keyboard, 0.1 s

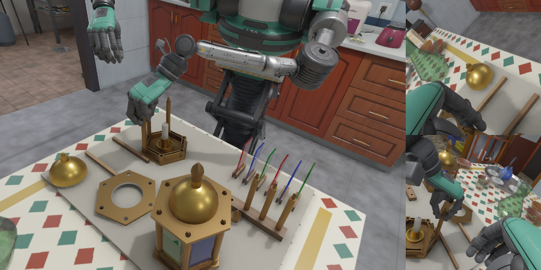R -226 270 722, 25 96 -9, 3 -10 -99, 30, tips 15 24 124, 21 69 126, 4 69 125, -12 70 122, -28 72 109. L -127 377 559, -5 100 -1, 82 4 57, 7, tips 15 -33 124, 24 -53 126, 6 -58 125, -10 -42 56, -22 -42 51. Base. Camera 515, 6 60 80, 99 -10 0

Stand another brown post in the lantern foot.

R> x1 L> z4 thumb 0 1 0 index 0 -1 0 middle 0 -1 0
